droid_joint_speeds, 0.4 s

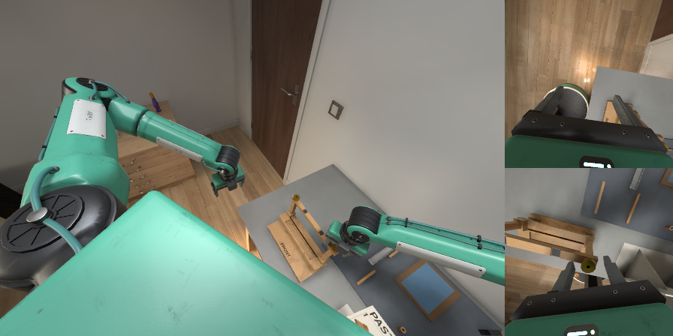R joints 77 31 -114 113 66 -67 -86, 443 -102 263, 0 0 -100, -9 -100 0, 56. L joints 87 65 -122 127 -122 70 130, 417 342 312, 8 15 -98, 86 -51 -1, 97. Torso joints 908. Base. Head 32 50. Camera 121 42 934, 54 34 -77, 53 -85 0

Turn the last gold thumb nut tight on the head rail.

[0.00, 0.00, 0.00, 0.00, 0.00, 0.00, 0.00, 0.80, 0.00, 0.00, 0.00, 0.00, 0.00, 0.00, 0.00, 0.12, 0.000, 0.000, 0.000, 0.000, 0.00, 0.00]
